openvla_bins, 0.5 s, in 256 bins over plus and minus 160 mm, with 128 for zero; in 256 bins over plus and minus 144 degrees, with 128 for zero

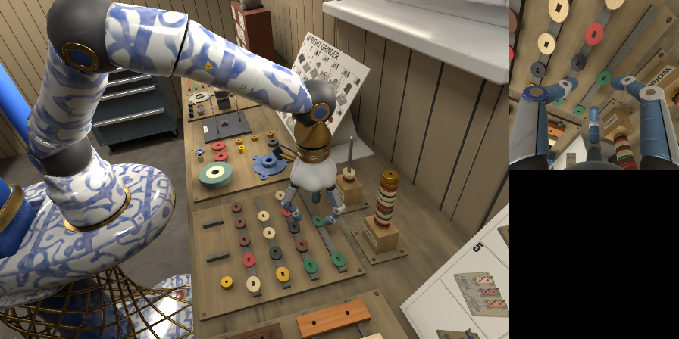R 127 87 637, 13 78 62, 96 -26 12, 56, tips 0 -36 147, 32 18 147, -31 18 147. Base. Camera 532, -14 -78 -61

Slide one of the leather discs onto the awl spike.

110 165 115 128 130 129 101 128 128 128 128 128 128 128 128 128 128 128 128
